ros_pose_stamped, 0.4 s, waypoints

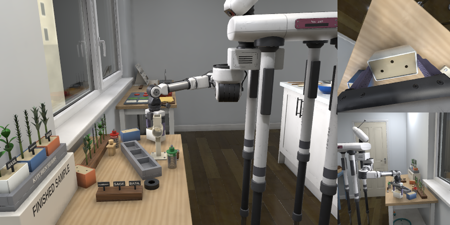R 610 -190 60, 0 0 -100, -81 59 0, 100. Base. Camera 320 1207 539, 15 -96 -25, -99 -15 -3
pose: {position: {x: 0.6097, y: -0.1900, z: 0.0603}, orientation: {x: 0.452, y: -0.892, z: 0.001, w: 0.002}}
gripper: {position: 0.0996}
base: {forward: 0.0000, left: 0.0000, turn_left: 0.000}

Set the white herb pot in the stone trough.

pose: {position: {x: 0.6262, y: -0.1622, z: 0.1044}, orientation: {x: 0.438, y: -0.899, z: 0.001, w: 0.001}}
gripper: {position: 0.0896}
base: {forward: -0.0002, left: -0.0002, turn_left: 0.000}
